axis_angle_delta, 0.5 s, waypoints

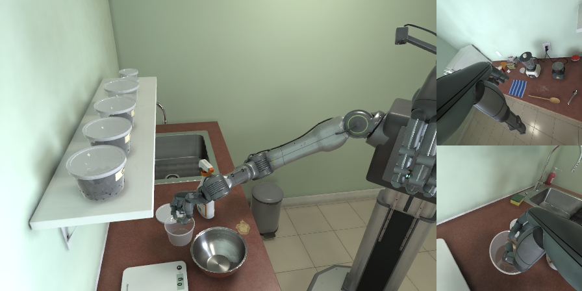R 633 -728 1008, 40 -13 -91, -31 -95 0, 1, tips 20 41 128, 22 67 130, 8 52 83, -12 49 74, -25 48 67. L 703 -100 1577, 0 0 -100, -100 0 0, 114, tips 18 13 147, 25 -124 148, 5 -124 149, -15 -125 145, -33 -123 122. Camera 1226 -127 1846, -71 -49 -51, -58 82 2

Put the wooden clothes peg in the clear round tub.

right position: 0.0 0.1 -3.3; rotation: -0.56 -0.82 -0.10 0.2; gripper: 0.0; thumb: 0.0 0.3 -0.1; index: 0.0 -0.3 -0.1; middle: 0.0 0.0 0.0; ring: 0.0 0.0 0.1; little: 0.0 0.0 0.0
left position: 0.0 0.0 0.0; rotation: 0.34 0.87 -0.36 0.1
